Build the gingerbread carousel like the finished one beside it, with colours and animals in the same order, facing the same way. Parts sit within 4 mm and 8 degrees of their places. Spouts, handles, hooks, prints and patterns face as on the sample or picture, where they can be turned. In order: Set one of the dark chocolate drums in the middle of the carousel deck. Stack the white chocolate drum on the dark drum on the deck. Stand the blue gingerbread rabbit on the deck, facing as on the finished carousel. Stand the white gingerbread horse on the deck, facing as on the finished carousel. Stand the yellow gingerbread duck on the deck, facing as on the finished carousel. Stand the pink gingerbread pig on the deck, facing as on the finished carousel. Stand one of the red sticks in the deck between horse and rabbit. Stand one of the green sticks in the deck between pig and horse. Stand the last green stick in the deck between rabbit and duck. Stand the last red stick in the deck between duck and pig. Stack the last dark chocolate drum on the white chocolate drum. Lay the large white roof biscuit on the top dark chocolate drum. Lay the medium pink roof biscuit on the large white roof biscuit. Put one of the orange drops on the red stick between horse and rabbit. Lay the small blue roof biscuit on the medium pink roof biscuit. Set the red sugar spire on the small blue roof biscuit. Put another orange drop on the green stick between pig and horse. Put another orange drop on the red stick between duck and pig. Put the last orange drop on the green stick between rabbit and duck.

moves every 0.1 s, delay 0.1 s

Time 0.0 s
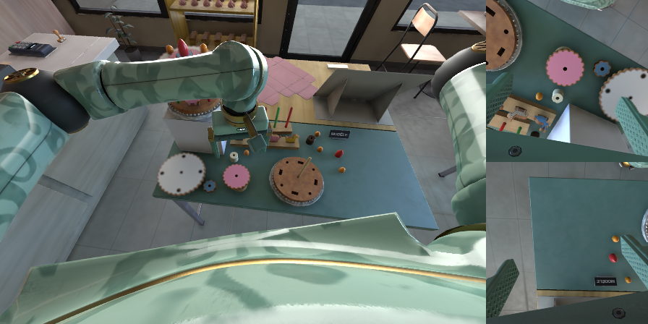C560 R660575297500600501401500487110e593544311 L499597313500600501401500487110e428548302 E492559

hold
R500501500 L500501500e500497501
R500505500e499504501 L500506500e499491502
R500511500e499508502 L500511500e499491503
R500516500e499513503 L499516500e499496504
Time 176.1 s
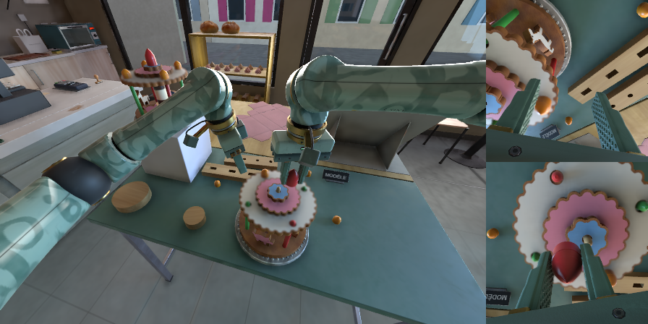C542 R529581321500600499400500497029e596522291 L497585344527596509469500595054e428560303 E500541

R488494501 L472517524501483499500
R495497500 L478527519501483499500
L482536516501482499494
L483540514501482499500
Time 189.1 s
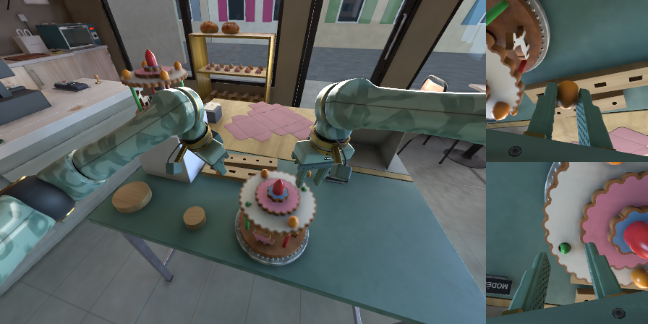C542 R545588327498600509401499485038e608530286 L486587338525594525430499572022e411566297 E500541

R527499546505494501500 L529494466499510500500e515497507
R526502546506494501500 L530498465500509500500
R524505544506493501500 L529500465500509500500
R521512540506493501500 L524500471500508500500
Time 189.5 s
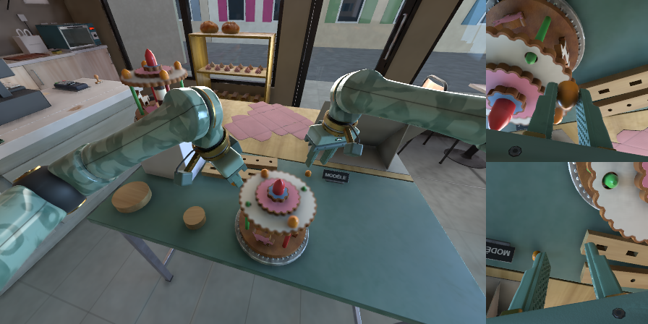C542 R557589346495599515403499476038e610536285 L498584324528594521441499581022e417563300 E500541

R518523535506493501500 L517500479500506500500
R516533531506494501500 L510499488
R514540528506494502500 L504500496499501500500
R513543526505493502503 L501500499
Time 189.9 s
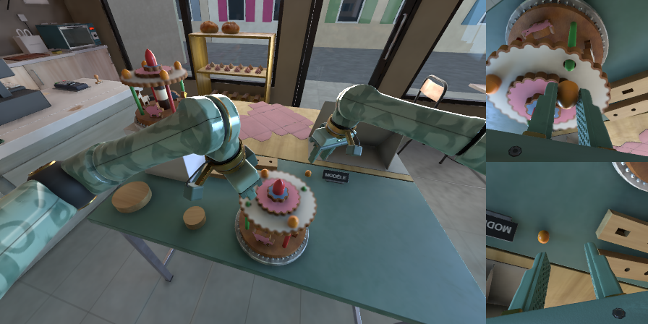C542 R565600361491597522406499466038e608544287 L504584316529594519447499585022e422561301 E500541

R512543525505493502500
R511542524506494502500
R511541523506494502500
R510534520505495501500
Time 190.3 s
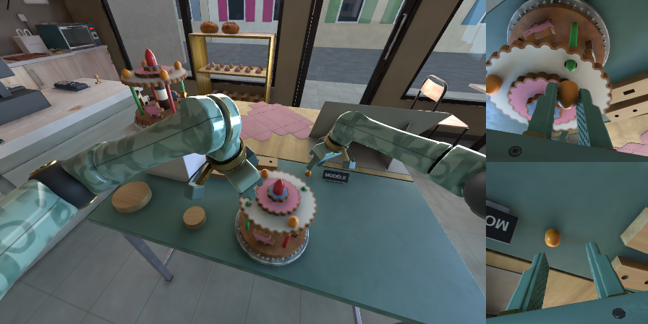C542 R572618372486595527410499457041e604556289 L505584316529594519447499585022e422561301 E500541

R506524514503496501500
R502513508502498501500
R500505503
R500501501
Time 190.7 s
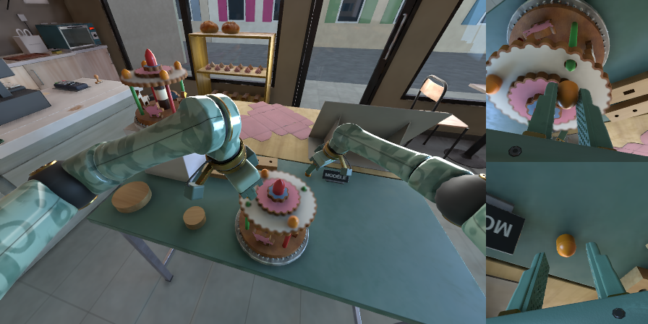C542 R574628377484594529412500452041e598563291 L504584316529594519447499585022e422561301 E500541

hold
hold
hold
L499503499
L499508499
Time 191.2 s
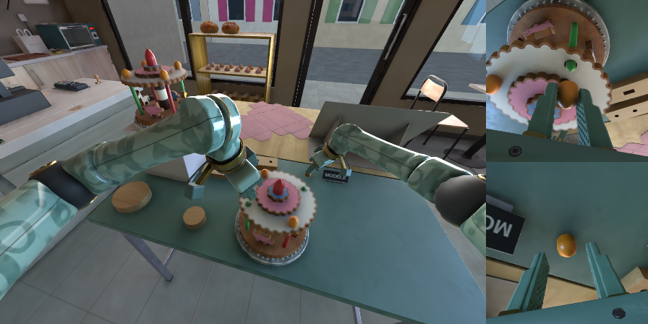C542 R574628377484594530412500452041e598563291 L504584316529594519447499585022e422561301 E500541

L499514499e500515496
L499517499
L500516499
L500513499
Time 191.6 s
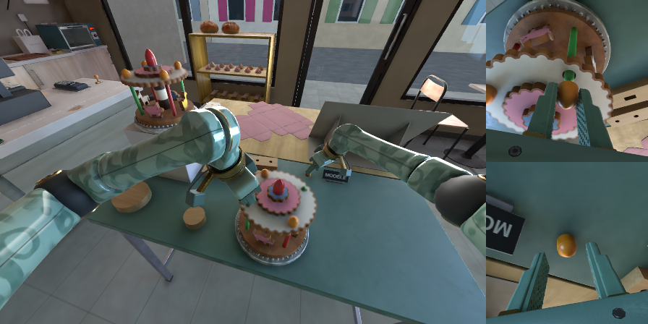C542 R574628377484594530412500452041e598563291 L504590316529594518447500585022e422567300 E500541

L500508499
L499504500
hold
L500500499
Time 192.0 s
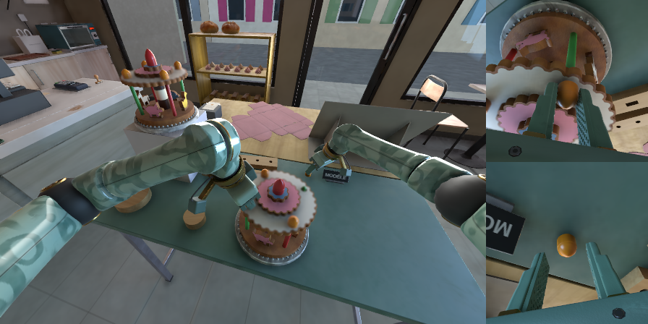C542 R574628377484594530412500452041e598563291 L504594316529594518447499585022e421570299 E500541

hold
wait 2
L500500500500500500514
hold
hold
